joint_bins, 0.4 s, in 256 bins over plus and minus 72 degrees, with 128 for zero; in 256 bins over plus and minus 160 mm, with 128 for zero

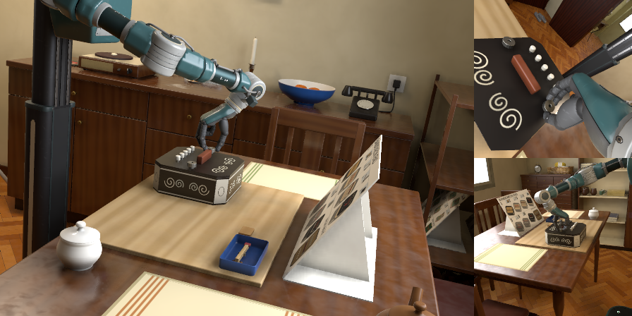R joints 68 -6 -94 54 89 -109 -153, 456 82 877, 0 0 -100, -80 -60 0, 20, tips 15 26 124, 24 63 126, 6 59 126, -10 40 66, -21 39 60. Torso joints 787. Base. Camera 1115 -1374 1321, -35 89 -28, 91 40 13

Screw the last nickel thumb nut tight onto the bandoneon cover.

124 136 139 127 139 138 163 4 129 143 124 127 121 126 127 124 125 128 128 125 129 128 126 129 128 128 128
